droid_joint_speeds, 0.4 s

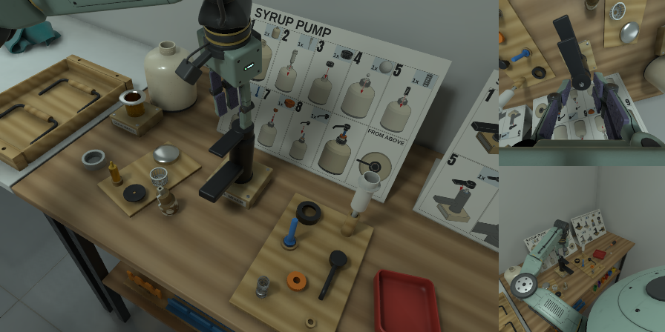R joints -34 113 77 90 -103 -98 -47, 761 -127 210, 18 2 -98, 19 98 6, 38. Torso joints 621. Camera 384 -428 589, 56 39 -73, 62 -78 5

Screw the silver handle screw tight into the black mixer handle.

[0.07, 0.08, 0.16, -0.24, -0.22, 0.00, -1.71, 0.68, 0.001]
